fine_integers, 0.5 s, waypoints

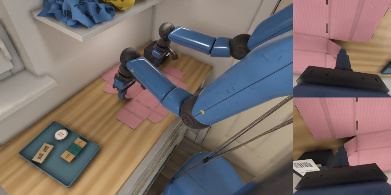R 618 -87 42, 18 -3 -98, -18 98 -7, 0. L 564 204 43, 16 11 -98, -18 98 8, 0. Base. Camera 93 560 674, 45 -51 -73, -70 -71 6
61766,-8718,4183,-2719,29467,-772,0,56401,20388,4256,-2591,29554,1365,0,0,0,0

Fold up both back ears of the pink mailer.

60889,-4313,5236,-2373,29565,3361,40,57224,15935,5267,-2920,29241,-2714,0,4,-9,-5
